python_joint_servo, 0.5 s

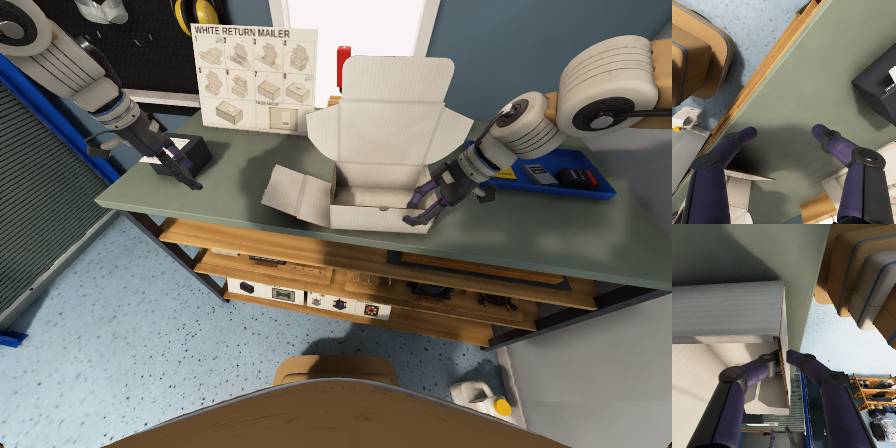R joints 122 38 -123 109 -40 21 -3, 419 -156 65, 8 46 -88, -98 17 0, 0, tips 0 -5 145, 0 7 146. L joints 124 41 -118 83 -70 23 -12, 503 324 110, 22 -17 -96, 83 56 9, 64, tips 0 41 146, 0 -39 147. Torso joints 422. Base. Head 0 52. Camera 105 0 434, 62 0 -79, 0 -100 0
right.servo_j([2.134, 0.666, -2.151, 1.897, -0.701, 0.371, -0.056])
right.gripper.move(0.000)
right.move_thumb(0.000, -0.005, 0.145)
right.move_index(0.000, 0.007, 0.146)
left.servo_j([2.167, 0.709, -2.053, 1.455, -1.215, 0.398, -0.213])
left.gripper.move(0.064)
left.move_thumb(0.000, 0.041, 0.146)
left.move_index(0.000, -0.039, 0.147)
torso.move(0.422)
base.move(0.000, 0.000, 0.000)
head.move(0.000, 0.901)

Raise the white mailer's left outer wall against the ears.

right.servo_j([2.112, 0.605, -2.109, 1.918, -0.695, 0.322, 0.010])
right.move_thumb(0.000, 0.018, 0.129)
right.move_index(0.000, -0.027, 0.123)
left.move_thumb(0.000, 0.041, 0.145)
left.move_index(0.000, -0.040, 0.147)
base.move(0.007, -0.024, -0.006)
